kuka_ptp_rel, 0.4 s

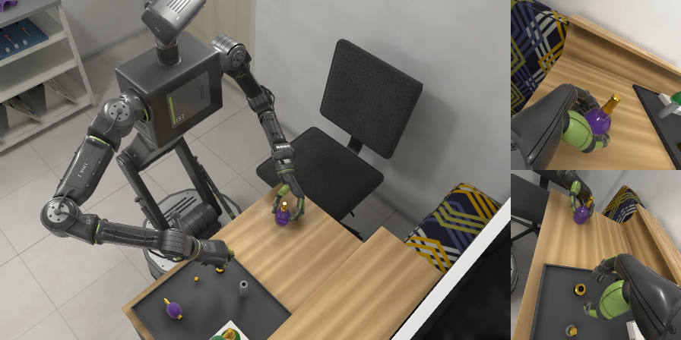R joints 60 66 -75 105 94 -47 -29, 444 -233 90, -1 2 -100, 49 87 1, 42, tips 15 18 124, 24 75 125, 6 75 125, -10 40 66, -21 39 60. L joints 1 28 -27 108 30 -28 67, 466 64 44, 22 -84 -49, -97 -26 0, 48, tips 15 -14 124, 21 -76 125, 4 -79 126, -13 -77 122, -28 -74 109. Torso joints 446. Base. Camera 945 -609 1332, -42 45 -79, 72 70 2

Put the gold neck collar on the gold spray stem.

R: PTP_REL {A1 -0.51, A2 -0.79, A3 -0.42, A4 -0.59, A5 -0.95, A6 -0.09, A7 -1.46}
L: GRIP(33.0)
